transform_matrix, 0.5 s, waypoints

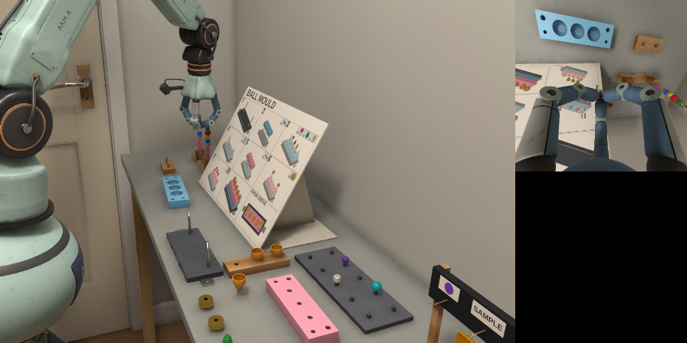R 390 316 166, 0 12 -99, 45 89 10, 7, tips 0 -13 132, 10 6 131, -9 5 132. Base. Camera 82 -896 514, 34 87 -35, 93 -36 1
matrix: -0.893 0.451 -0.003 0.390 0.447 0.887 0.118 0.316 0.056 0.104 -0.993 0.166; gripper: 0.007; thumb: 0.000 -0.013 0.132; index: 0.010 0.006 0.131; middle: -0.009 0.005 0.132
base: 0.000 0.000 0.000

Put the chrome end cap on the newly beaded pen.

matrix: -0.893 0.450 -0.002 0.430 0.446 0.886 0.125 0.408 0.058 0.110 -0.992 0.169; gripper: 0.000; thumb: 0.000 -0.008 0.129; index: 0.002 0.000 0.124; middle: -0.004 0.002 0.128
